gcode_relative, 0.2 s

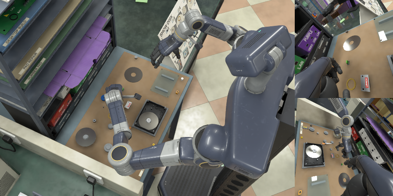R 393 -197 1106, 0 0 -100, 64 76 0, 96, tips 15 -12 123, 21 106 124, 4 106 125, -13 107 122, -28 104 102. L 551 -8 925, -1 1 -100, -50 87 1, 26, tips 16 -18 106, 16 -75 107, 6 -43 74, -10 -40 66, -22 -39 60. Base. Camera 129 654 2359, 18 -45 -88, -91 -42 3

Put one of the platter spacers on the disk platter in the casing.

T2 G91 G1 X2.4 Y0.0 Z-9.7 A0.0 B0.0 C0.0 S26.0
